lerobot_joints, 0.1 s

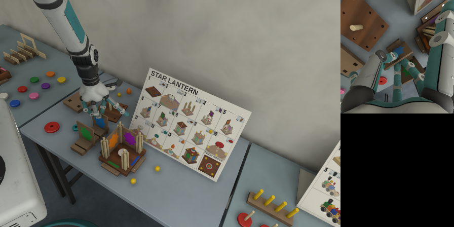R joints -41 39 116 -15 28 -152, 423 273 103, 5 -11 -99, -90 -43 0, 11, tips 0 -12 146, 109 -36 132, 8 11 146, -8 12 146, -111 -36 131. Torso joints 784. Base. Camera 214 -346 755, 50 51 -70, 79 -59 13
{"j1.pos": -40.5, "j2.pos": 38.6, "j3.pos": 116.0, "j4.pos": -14.6, "j5.pos": 27.9, "j6.pos": -151.9, "grip.pos": 7, "thumb_x.pos": 0.0, "thumb_y.pos": -12.1, "thumb_z.pos": 146.3, "index_x.pos": 109.2, "index_y.pos": -36.0, "index_z.pos": 132.4, "middle_x.pos": 8.4, "middle_y.pos": 11.4, "middle_z.pos": 146.5, "ring_x.pos": -8.1, "ring_y.pos": 11.7, "ring_z.pos": 146.5, "little_x.pos": -110.7, "little_y.pos": -35.7, "little_z.pos": 131.3, "t1.pos": 784.1, "forward.pos": 0.0, "left.pos": 0.0, "turn_left.pos": 0.0}

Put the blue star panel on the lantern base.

{"j1.pos": -40.5, "j2.pos": 38.6, "j3.pos": 116.0, "j4.pos": -14.6, "j5.pos": 27.9, "j6.pos": -151.9, "grip.pos": 2, "thumb_x.pos": 0.0, "thumb_y.pos": -7.7, "thumb_z.pos": 146.3, "index_x.pos": 112.4, "index_y.pos": -37.1, "index_z.pos": 128.6, "middle_x.pos": 5.4, "middle_y.pos": 7.4, "middle_z.pos": 146.5, "ring_x.pos": -5.7, "ring_y.pos": 7.7, "ring_z.pos": 146.4, "little_x.pos": -112.6, "little_y.pos": -36.2, "little_z.pos": 129.4, "t1.pos": 784.1, "forward.pos": 0.0, "left.pos": 0.0, "turn_left.pos": 0.0}
